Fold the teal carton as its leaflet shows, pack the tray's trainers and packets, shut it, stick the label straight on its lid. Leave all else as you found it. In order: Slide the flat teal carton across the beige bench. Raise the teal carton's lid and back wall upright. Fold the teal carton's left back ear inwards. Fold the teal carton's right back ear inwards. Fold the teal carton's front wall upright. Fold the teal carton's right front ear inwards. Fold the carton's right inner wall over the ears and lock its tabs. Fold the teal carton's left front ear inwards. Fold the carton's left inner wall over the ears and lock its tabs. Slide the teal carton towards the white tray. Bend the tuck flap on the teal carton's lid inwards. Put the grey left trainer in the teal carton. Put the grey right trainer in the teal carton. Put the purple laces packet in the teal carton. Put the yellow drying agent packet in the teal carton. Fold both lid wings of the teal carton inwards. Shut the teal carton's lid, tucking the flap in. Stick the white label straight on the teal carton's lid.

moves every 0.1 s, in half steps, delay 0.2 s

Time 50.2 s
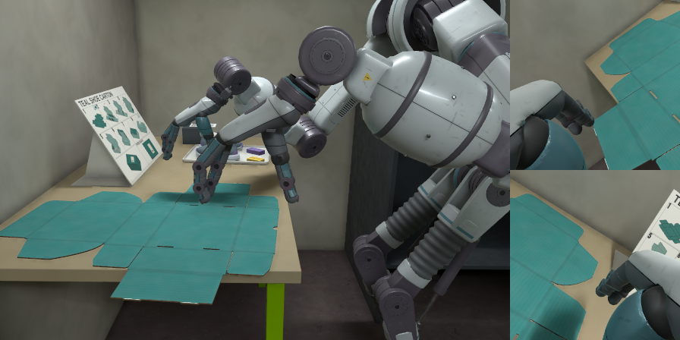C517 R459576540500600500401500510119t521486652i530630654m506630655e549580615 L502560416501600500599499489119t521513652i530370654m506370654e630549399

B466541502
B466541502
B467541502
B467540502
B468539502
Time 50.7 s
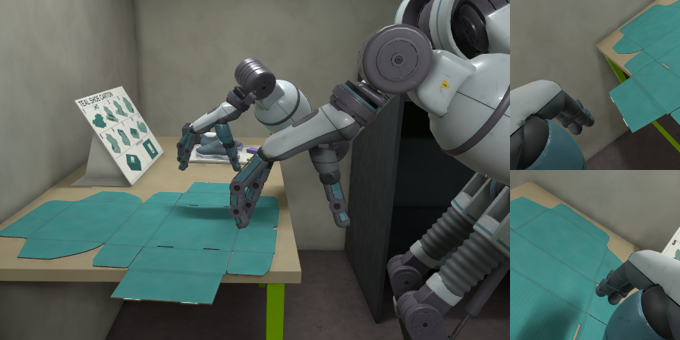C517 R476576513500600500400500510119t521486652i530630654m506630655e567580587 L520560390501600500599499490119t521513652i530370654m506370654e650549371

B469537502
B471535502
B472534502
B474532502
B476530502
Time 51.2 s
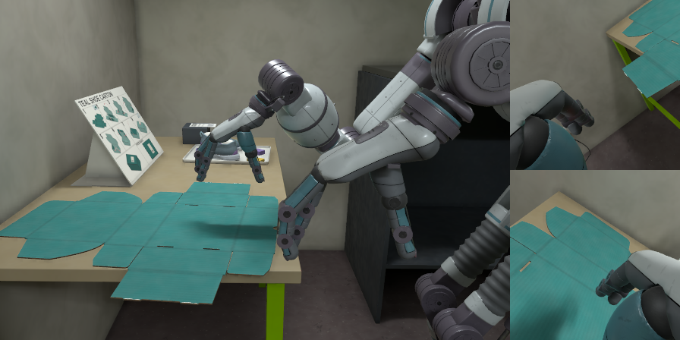C517 R490576491500600500400500509119t521486652i530630654m506630655e580580566 L535560368501600500600499490119t521513652i530370654m506370654e665550351

B477528501
B479525501
B481522501
B484520501
B486518501
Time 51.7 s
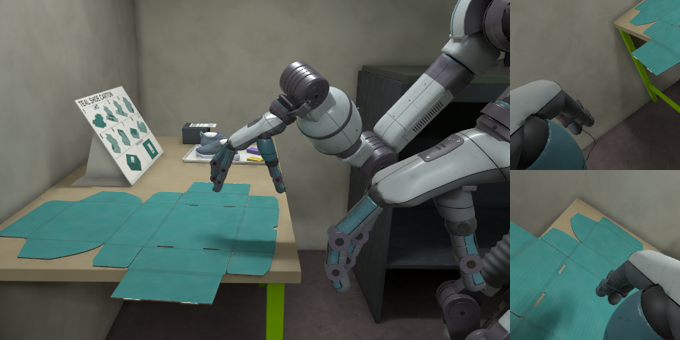C517 R501576475500600500400500508119t521486652i530630654m506630655e590580550 L546560351501600500600499491119t521513652i530370654m506370654e676550336

B488515501
B491511501
B493508500
B496505500
hold
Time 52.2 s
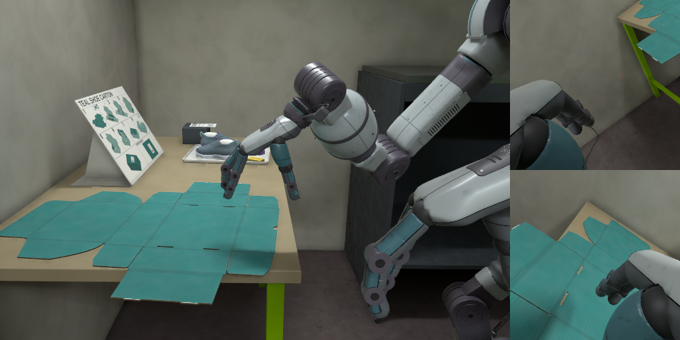C517 R507576465500600500400500508119t521486652i530630654m506630655e595580542 L553560342501600500600499491119t521513652i530370654m506370654e682550329

hold
hold
hold
hold
hold
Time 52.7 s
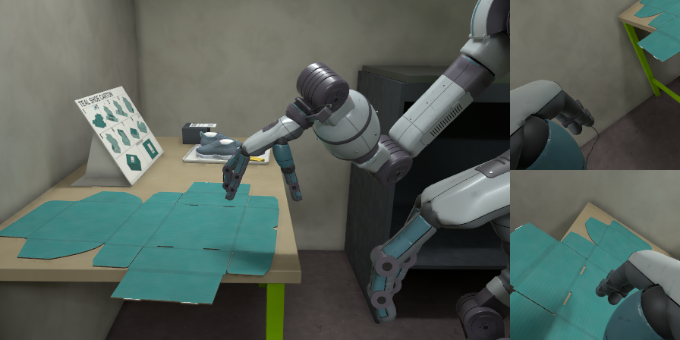C517 R507576465500600500400500508119t521486652i530630654m506630655e595580542 L553560342501600500600499491119t521513652i530370654m506370654e682549328

Rt506503501i500503499m500501500
Rt542529502i502516493m500510499
Rt570565487i505533481m500527494
Rt565597462i507541470m500545482
Rt519607443i505528477m501540479
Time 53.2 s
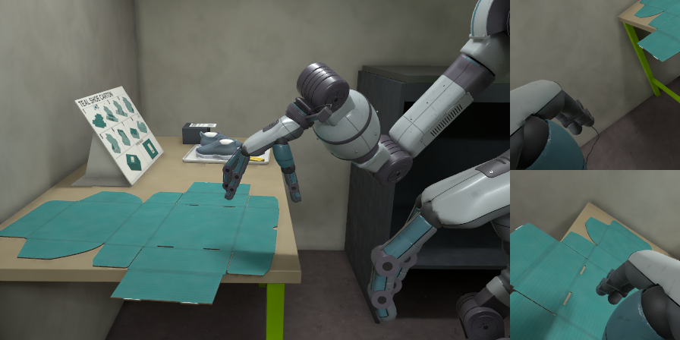C517 R507576465500600500400500508117t548501655i531640650m506637654e595580542 L553560342501600500600499491119t521513652i530370654m506370654e682549328

Rt484579453m501528480
Rt474541476i501506493m500514488
Rt483514493i501505494m500508493
Rt490506498i501505494
Rt494504498
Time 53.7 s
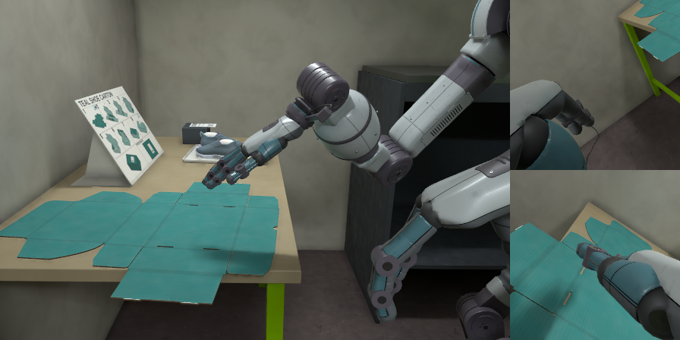C517 R507576465500600500400500508035t580624594i537671627m506688628e595580542 L553560342501600500600499491119t521513652i530370654m506370654e682549328

R498504503501496498500i500502497
R494510511500490497500t501500500i501506493e505504506
R488518519499484494500t502499500i501506493e512508511
R485524526498478493500e515510516
R482526534498472493500e516508522
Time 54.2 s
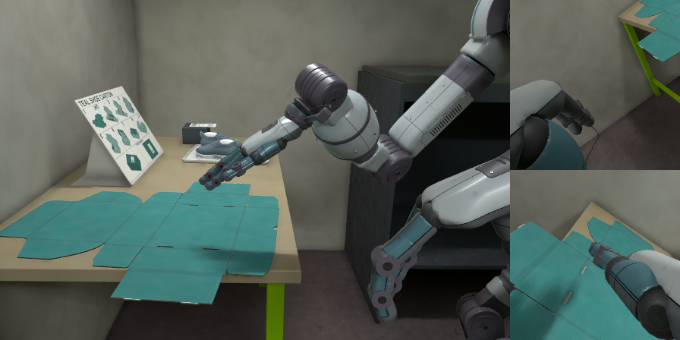C517 R507577466501600500400501503034t575627592i537673625m506690626e596581543 L553560342501600500600499491119t521513652i530370654m506370654e682550328

R479532542495468494500t498501500i500500499e522512527
R477534550494464495500t497501500e526514529
R475534556490462500500i500500499e529514532
R472532564489462504500i500505494e532514534
R469530572488462509500e533514535
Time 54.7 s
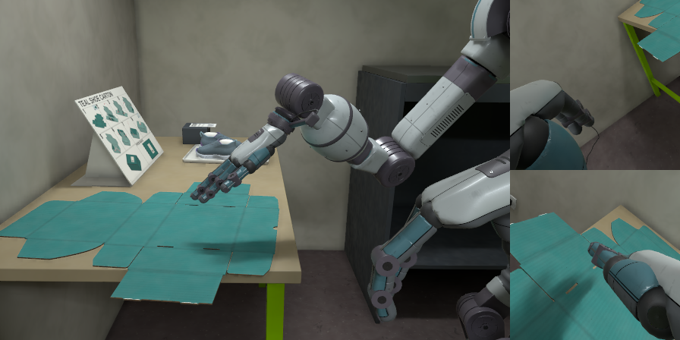C517 R502584475507600499403507478033t574627592i537673625m506690626e600582548 L553560342501600500600499491119t521513652i530370654m506370654e682550328

R468524576485464514500e535514537
R470522580485470516500e537514538
R469516584486474522500i500500499e535512537
R470512583488478523500e533510533
R471506581489484524500i500500499e531508528
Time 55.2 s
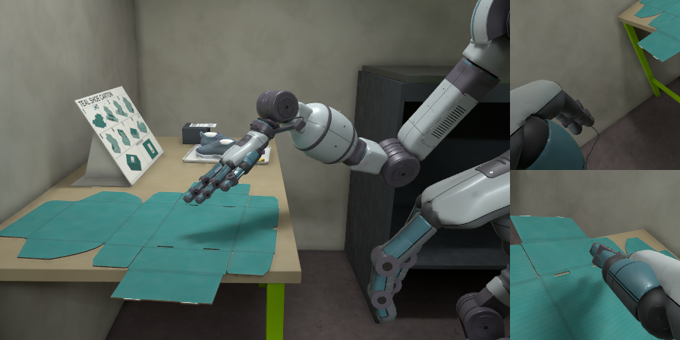C517 R493591494499599488416492446034t572628592i537675623m506690626e610586560 L553560342501600500600499491119t521513652i530370654m506370654e682550328

R475504576492488524500i501505494e528506526
R477502570493492522500e525506524
R481500558496494519500e520504517
R487500543496496515500e515504514
R491498528498500509500i500500499e508502509
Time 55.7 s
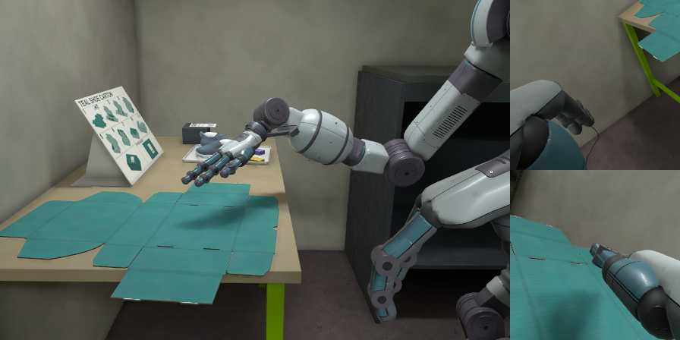C517 R485592514480595478428471437034t572628592i537674624m506690626e616588566 L553560342501600500600499491119t521513652i530370654m506370654e682550328

R496500515e505502504
R499498504502500501500i500500499
Ri501505494
hold
hold
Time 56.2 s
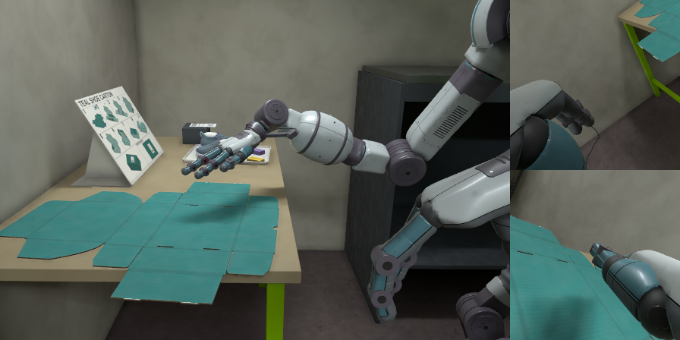C517 R483592519475594477431466437032t572628592i537671627m506690626e618588568 L553560342501600500600499491119t521513652i530370654m506370654e682550328

Ri500504495 Lt508495502i500496498m500499500
Lt545468501i502482492m500489498
Ri500500499 Lt571431484i504471484m500472494
Lt563401459i506465476m500458485
Ri500500499 Lt514394442i506469473m501456475
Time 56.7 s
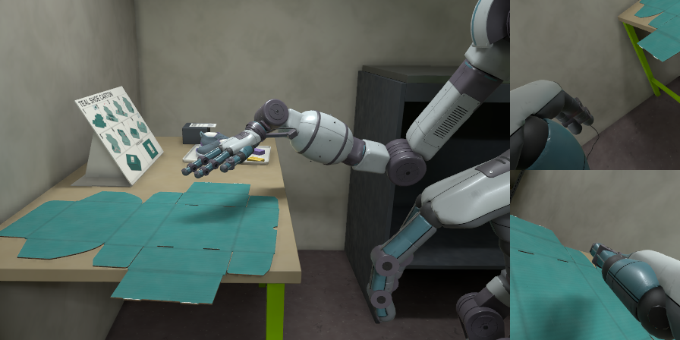C517 R483592519475594477431466436034t572628592i537674624m506690626e617588568 L553560342501600500600499491115t551496655i531359649m506363654e682550328

Ri501505493 Lt479423454i504480481m501471479
Lm500485487
Lt484488494i501495494m500495495
Lt493497500
Ri500504495
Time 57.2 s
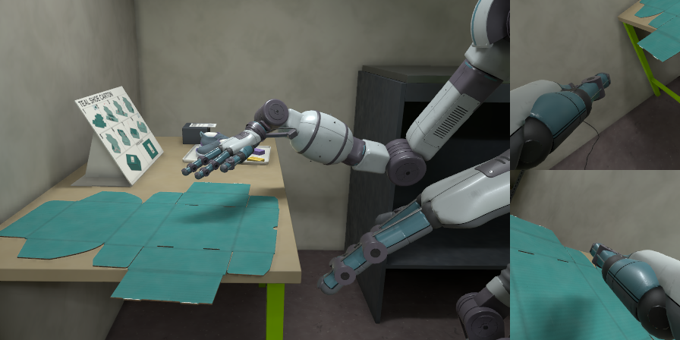C517 R483592519475594477431466436033t572628592i537673625m506690626e617588568 L553560342501600500600499491034t577374593i537327625m506311627e682549328

L500500497
L496502492499502502500t499499499i500496495e498510506
Ri500500499 L494504485499504504500e496518512
L492508481498506506500e495526516
Ri500500499 L490508477498506506500i500498497e493530520
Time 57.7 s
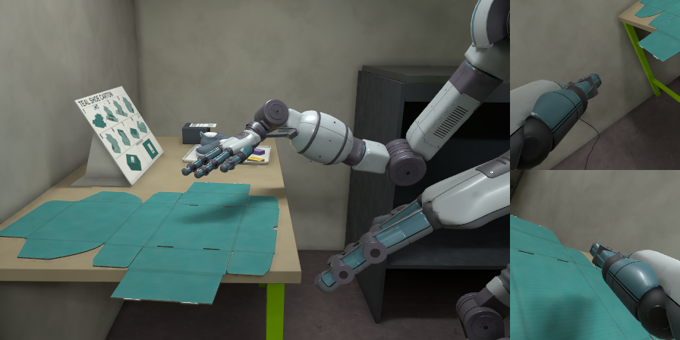C517 R483592519475594477431466436034t572628592i537674623m506690626e618588568 L552560341500600500600500490034t573373593i537324622m506311626e681551329

Ri501505493 L489510474498508509500e489536524
L486516472498508509500e488542529
L482524471498508509500i501497496e483546532
L476528475500508510500e477548538
L471536478500508510500e471552541
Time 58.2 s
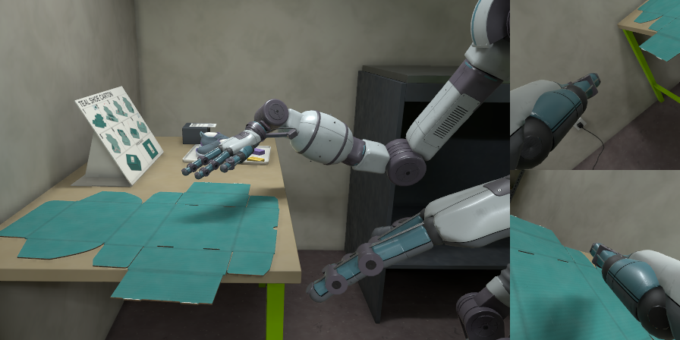C517 R484592519475594477431466436033t572628592i537673625m506690626e617588568 L549563335493600499598507484034t572372592i537325623m506311626e678561336

L465546486501508508500e466554545
L458552496502506507500e457554547
L451558505504506508500e451554551
R500502500 L443564519507506508500e445552553
L433566532509506504500e438548556
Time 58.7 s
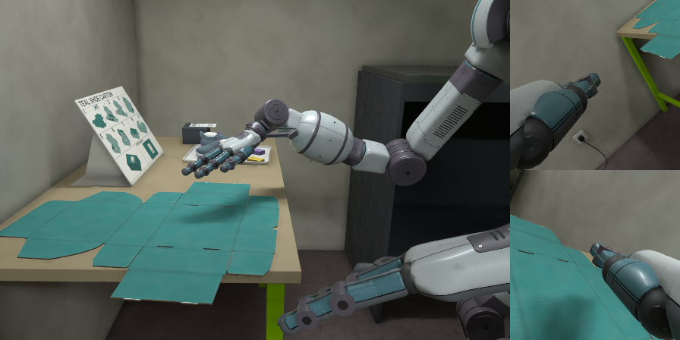C517 R483592519475594477431466436034t572628592i537674624m506690626e617588568 L540574331485599501596515477034t572372592i538325623m506311626e668575347

L426566545509506502500e429544557
L419566557509506502500e426542562
L414564571508508503500e423538565
L409556581509510504500e419532567
L406552592508512503500e417526567
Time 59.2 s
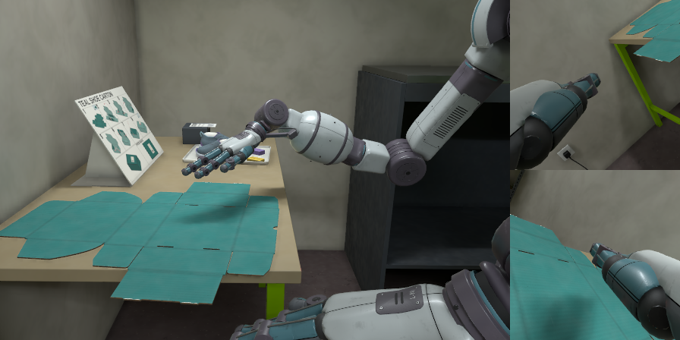C517 R484592519475594477431466436034t572628592i537674624m506690626e618588568 L523590340483598510595519474034t572372592i538325623m506311626e654584359

L401544601508512503500e413522569
L401534608505514504500t500500499e413516569
L402526616504516505500e413508569
L403516622504516505500e415502569
L406508625502516507500e415496569
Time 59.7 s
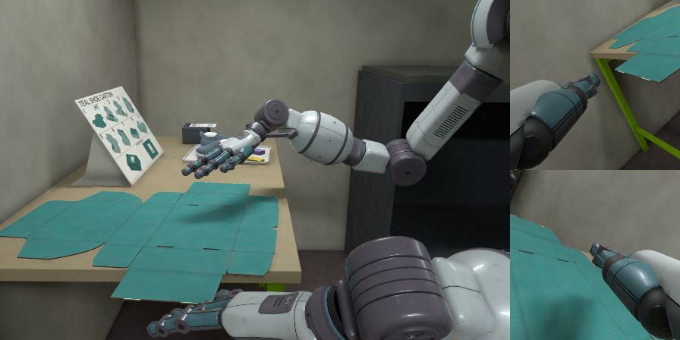C517 R483592519475594477431466436034t572628592i537674624m506690626e617588568 L496603368482597519590524464034t572372592i538325623m506311626e626590379

L412500627501518506500e419492567
L416492625500518507500e422486564
L423486622500518507500e427484560
L428482619498516506500e433480559
L437478613498516506500e438478556
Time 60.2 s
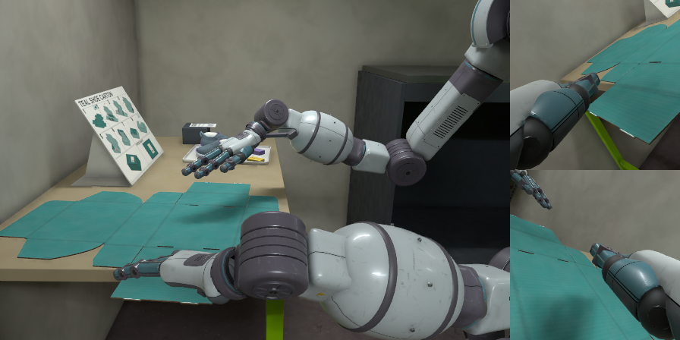C517 R483592519475594477431466436034t572628592i537674624m506690626e618588568 L472604400481596523582528450034t572372591i538325623m506311626e605587396

L443474605497514508500e444476551
L451474595497514508500e451478545
L457472587498512506500e454478541
L465476576496512505500e462480534
L472478564496510505500e470482530
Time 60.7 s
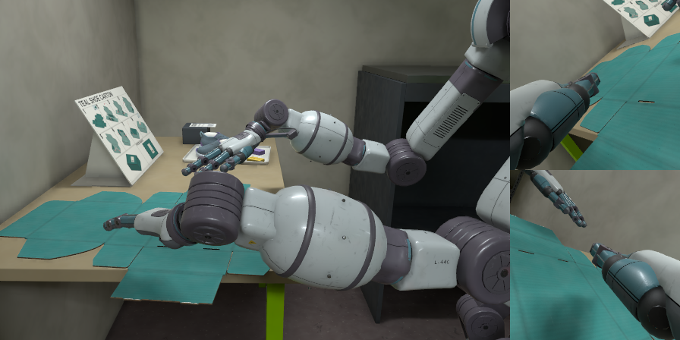C517 R483592519475594477431466436034t572628592i537674624m506690626e618588568 L456597428480595523573530439034t572372591i538325622m506311626e590581408

L477480550498508503500
L483484540499506504500
L488490529
L494494515
hold
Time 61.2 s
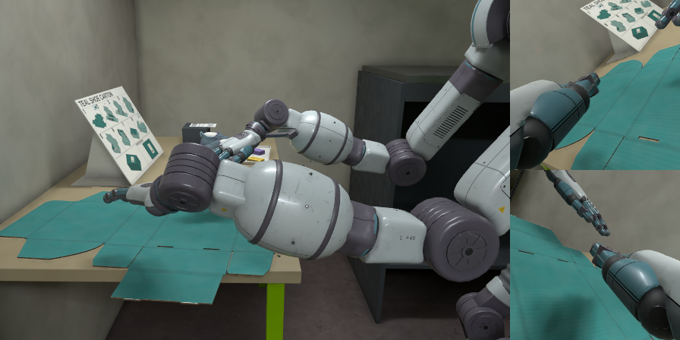C517 R483592519475594477431466436034t572628592i537674624m506690626e618588568 L450593442479595522567531432034t572372591i538325622m506311626e584577414

hold
hold
L500500500
R500510500e503500520 L502510501e502506481
R503530500498500499500e503506550 L503530500498500499500e503522452
R504546501e501516568 L504548498e503536432
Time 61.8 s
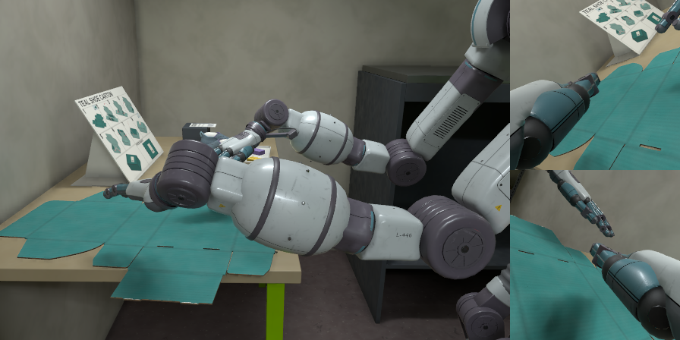C517 R483592519475594477431466436034t572628592i537674624m506690626e618588569 L449592443478595522567531433034t572372591i538325622m506311626e584577413

R500544500e494520568 L501544498e499540432
R496524499e490510560 L496522499e494526438
R494504501500500503500e490494550 L494502501e494504448
R497492500e494486531 L496490499e495492466
hold
